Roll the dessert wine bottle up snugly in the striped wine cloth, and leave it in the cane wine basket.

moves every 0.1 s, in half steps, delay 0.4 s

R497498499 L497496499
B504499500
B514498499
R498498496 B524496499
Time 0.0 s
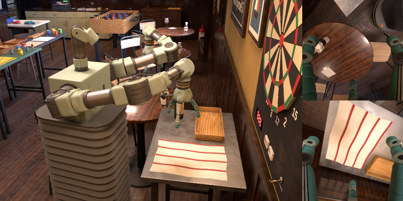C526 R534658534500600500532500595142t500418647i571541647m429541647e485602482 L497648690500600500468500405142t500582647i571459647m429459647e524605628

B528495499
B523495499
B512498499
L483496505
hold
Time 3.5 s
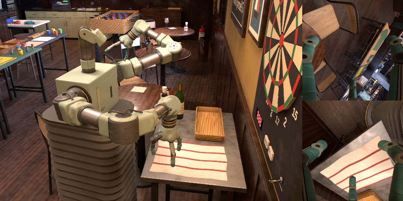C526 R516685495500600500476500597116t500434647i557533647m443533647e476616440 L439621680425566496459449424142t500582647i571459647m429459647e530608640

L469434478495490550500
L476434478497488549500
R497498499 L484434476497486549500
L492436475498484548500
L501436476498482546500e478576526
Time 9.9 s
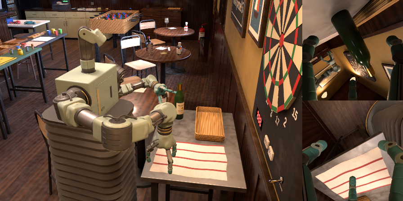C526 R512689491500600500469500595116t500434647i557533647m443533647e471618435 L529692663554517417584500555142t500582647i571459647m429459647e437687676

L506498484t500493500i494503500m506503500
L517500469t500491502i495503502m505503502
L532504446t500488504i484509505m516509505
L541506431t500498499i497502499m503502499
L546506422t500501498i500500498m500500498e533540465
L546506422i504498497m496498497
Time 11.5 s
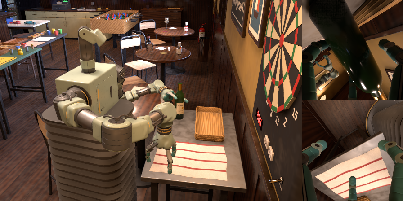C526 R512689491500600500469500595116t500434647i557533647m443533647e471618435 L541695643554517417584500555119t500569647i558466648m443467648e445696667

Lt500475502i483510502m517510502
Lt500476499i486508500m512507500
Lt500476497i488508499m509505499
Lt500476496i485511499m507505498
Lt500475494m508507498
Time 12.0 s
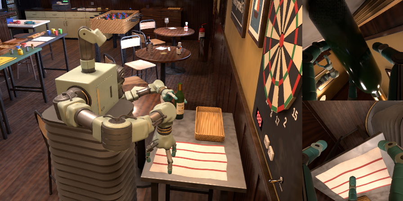C526 R512689491500600500469500595116t500434647i557533647m443533647e471618435 L541695643554517417584500555093t500550649i550471648m451472649e445696667

Lt500473493
Lt500473492m507509499
Li487515499m506510500
Lt500474492i488516499
hold
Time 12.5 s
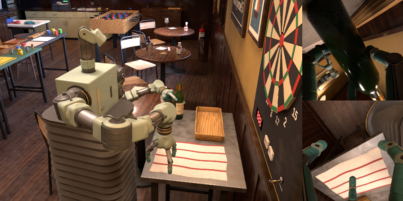C526 R512689491500600500469500595116t500434647i557533647m443533647e471618435 L541695643554518417584500555080t500539649i544468649m458471648e445696667

hold
L497476499504502500500
L498454494512504502500
L500430478523508503500
L499424457532512504500
L500438426539514505500
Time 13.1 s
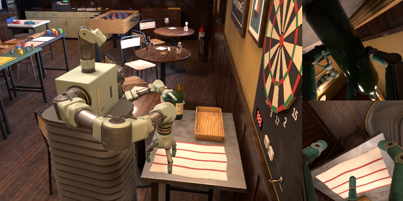C526 R512689491500600500469500595116t500434647i557533647m443533647e471618435 L541695643554518417584500554080t500537649i544467648m457470648e445696667

L499464405542516506500e546460533
L500486392542516508500
L502496386542518508500
L502500386544518508500
L502502384544518508500
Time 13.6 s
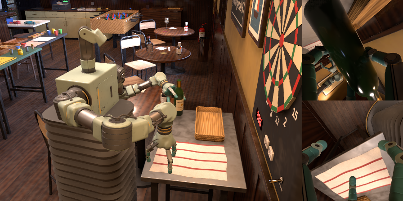C526 R512689491500600500469500595116t500434647i557533647m443533647e471618435 L542685638548532418587494549077t500535649i543467648m460470648e448689674

L502502384544516506500
L501502387542516506500e630430504
L500502396539516505500
L500500407537514506500
L501500413535512505500e630470448
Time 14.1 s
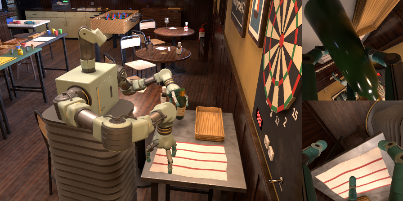C526 R512689491500600500469500595116t500434647i557533647m443533647e471618435 L543686612534562429593487533077t500535649i543467648m460470648e467677681

L501500415535512505500
L501500409535512505500
L502500402537514506500
L502498391540516507500
L504498384542518506500
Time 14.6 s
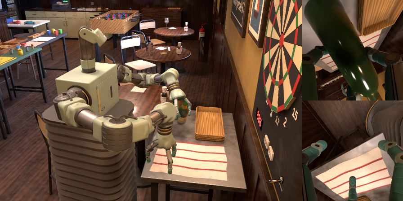C526 R512689491500600500469500595116t500434647i557533647m443533647e471618435 L543688594525579444597484520077t500535649i543467649m460470648e488668678

L502498380544518506500e627448343
L502498380544518506500e615424339
L502500380545518505500e602404338
L503508388545516505500e582402338
L503520397545516505500e560412338
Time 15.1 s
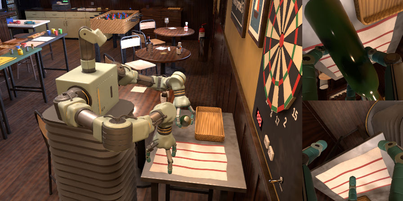C526 R512689491500600500469500595116t500434647i557533647m443533647e471618435 L544691574515592464599487506077t500535649i543467649m460470648e515665655

L501544419542516506500e537440359
L501568445540516507500e518474376
L498576470533514506500e505500407
L499568487526510504500e498512434
L497542497
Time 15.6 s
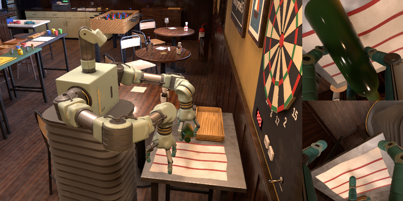C526 R512689491500600500469500595116t500434647i557533647m443533647e471618435 L545694551507600494599492490077t500535649i543467649m460470648e535649623

L498520501
L496502502502502499500
hold
hold
L498492501
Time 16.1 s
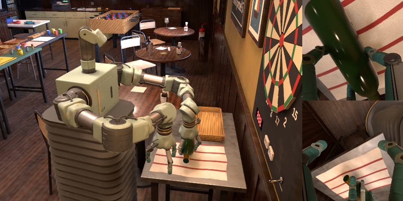C526 R512689491500600500469500595116t500434647i557533647m443533647e471618435 L545709544503599517598500480077t500535649i543467649m460470648e537648604

hold
hold
L499492503
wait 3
L499494503
L497500503
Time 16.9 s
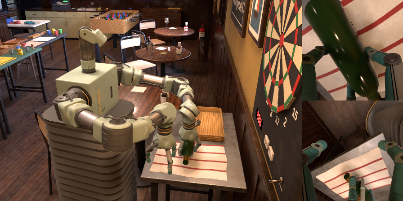C526 R512689491500600500469500595116t500434647i557533647m443533647e471618435 L545710544503599517598500480077t500535649i543467649m460470648e537648604

L497504503502500499500e500498496
L494508502e500496496
L496508502e501492493
L496508502e500498496
L498508501e498504496
L496508502e498508496
L496508502e498506496
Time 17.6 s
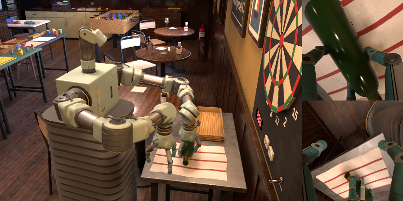C526 R512689491500600500469500595116t500434647i557533647m443533647e471618435 L545712544503598517598500480077t500535649i543467649m460470648e537648604

L496510502
L498510501
L498492501
hold
hold
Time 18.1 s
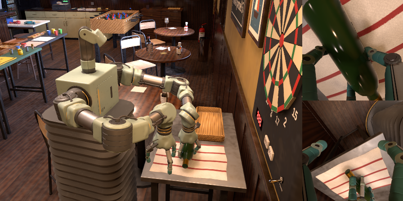C526 R512689491500600500469500595116t500434647i557533647m443533647e471618435 L545714544504598518598500480076t500535649i543467648m461471648e537648604

hold
hold
hold
L494498502t500495499i493508500m503505500
L493498503t500499500i499502500m500501500
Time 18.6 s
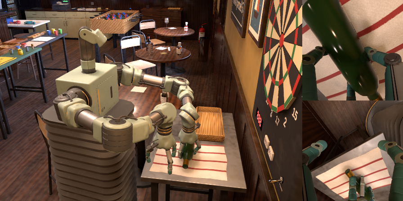C526 R512689491500600500469500595116t500434647i557533647m443533647e471618435 L545714544503598518598500480076t500535649i542466648m461471648e537648603

L491498504t500501500i501499500m499499500
L489496505t500501499i503498500m497498500
L489490505t500502499i504498500m496498500
L489480505t500506499i508498500m493498500
L493460503t500522497i517496499m485496499
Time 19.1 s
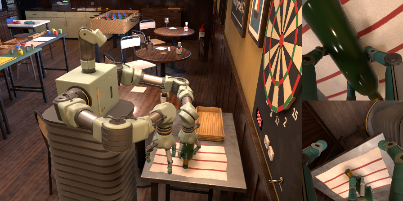C526 R512689491500600500469500595116t500434647i557533647m443533647e471618435 L544714544504598518598500480077t500537649i542466648m461471648e537648604

L496440502t500531496i521495499m481494498
L498422501t500520498i516497499m487497499
L498416501t500506500i507501499m495500499
L496436502t500497501i499503499m502503500
Li496504499m505504500
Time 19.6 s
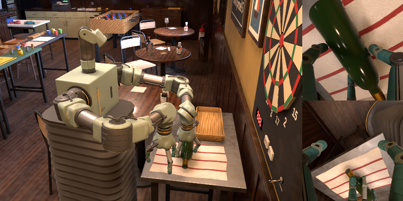C526 R512689491500600500469500595116t500434647i557533647m443533647e471618435 L543709545503598517598500480112t500558647i558461648m446466648e537645605

Lt500498500i495503499
Li495503499
Li495503500
Li495503500
hold
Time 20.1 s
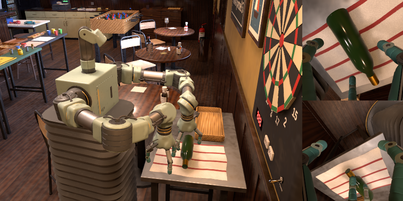C526 R512689491500600500469500595116t500434647i557533647m443533647e471618435 L543698545503598517598500480118t500564646i562464647m444467647e538637605

R497498503t500506500i497498500m503498500 Lt500499500i497502500m503502500
R495502509t500513500i490494500m510494500 L492498508498506501500t500491500i491506500m509506500
R492506516i490494500m510494500 L482500514496514502500t500490500i490506500m510506500
R488512529t500508500i490494500m510494500 L469502524495526504500t500491500i490506500m510506500
R484516539i490494500m510494500 L458506530495534504500t500494500i490506500m510506500
R478520552t500503500i490494500m510494500 L453506537495542504500t500496500i490506500m510506500
R476524558t500505500i490494500m510494500 L449508539493544505500t500495500i490506500m510506500
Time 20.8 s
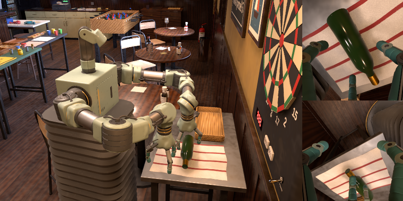C526 R511689491500600500469500595102t500442647i551530647m449530647e471619435 L542698545503598517598500478100t500558646i551471647m450472647e538637606

R474528563t500507500i489494500m511494500 L447508539494546507500t500492500i490506500m511506500
R473530565t500511500i489494500m511494500 L445508540494546507500t500488500i489506500m511506500e493516546
R472530568t500512500i489494500m511494500 L445508540494546507500t500488500i489506500m510506500
R472530568t500512500i494497500m506497500 L447508539493546505500t500488500i495503500m505503500
R472530568t500512500i495497500m505497500 L447508539493546505500t500488500i495503500m504502500
